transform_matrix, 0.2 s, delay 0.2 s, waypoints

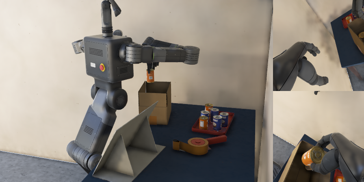R 318 -9 1070, -5 2 -100, 87 50 -4, 46, tips 15 16 124, 24 77 125, 6 76 125, -10 42 56, -22 42 51. L 419 248 1113, 13 -12 -98, -69 70 -18, 75, tips 15 -2 124, 24 -92 125, 6 -91 125, -10 -40 66, -21 -39 59. Base. Camera -1106 -1565 1592, 61 73 -30, 76 -65 -4
right matrix: -0.497 0.866 -0.054 0.318 0.866 0.499 0.023 -0.009 0.047 -0.036 -0.998 1.070; gripper: 0.046; thumb: 0.015 0.016 0.124; index: 0.024 0.077 0.125; middle: 0.006 0.076 0.125; ring: -0.010 0.042 0.056; little: -0.022 0.042 0.051
left matrix: -0.710 -0.693 0.125 0.419 -0.704 0.699 -0.123 0.248 -0.002 -0.176 -0.984 1.113; gripper: 0.075; thumb: 0.015 -0.002 0.124; index: 0.024 -0.092 0.125; middle: 0.006 -0.091 0.125; ring: -0.010 -0.040 0.066; little: -0.021 -0.039 0.059
base: 0.000 0.000 0.000

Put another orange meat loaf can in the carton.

right matrix: -0.477 0.877 -0.057 0.312 0.878 0.479 0.027 0.005 0.051 -0.037 -0.998 0.959; gripper: 0.032; thumb: 0.016 0.039 0.119; index: 0.023 0.064 0.123; middle: 0.005 0.064 0.122; ring: -0.011 0.042 0.056; little: -0.021 0.040 0.052
left matrix: -0.709 -0.695 0.122 0.419 -0.705 0.698 -0.122 0.246 -0.001 -0.173 -0.985 1.113; thumb: 0.014 -0.003 0.124; index: 0.023 -0.092 0.125; ring: -0.010 -0.040 0.067
